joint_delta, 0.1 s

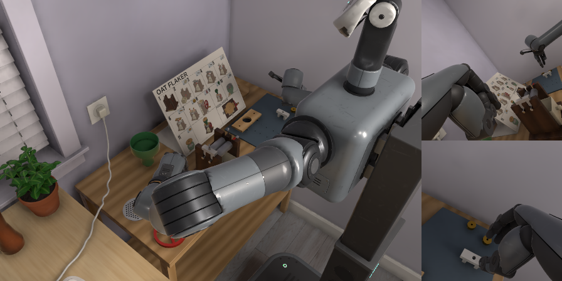R joints -9 40 -18 113 -4 -94 117, 450 -416 113, 21 1 -98, 3 -100 0, 34, tips 17 22 124, 26 72 125, 6 72 124, -13 40 67. L joints -18 114 -36 129 41 47 18, 390 247 260, 31 -57 -77, -38 67 -64, 0, tips 23 -44 80, 24 -48 124, 6 -44 75, -13 -40 67. Torso joints 756. Base. Camera -179 725 1090, 50 -52 -69, -72 -69 0

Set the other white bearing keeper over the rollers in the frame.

R502498495491497506502501t500500500i500500500m500500500r500500500 Lt500499500i500501500m500501500r500501499 B500500500
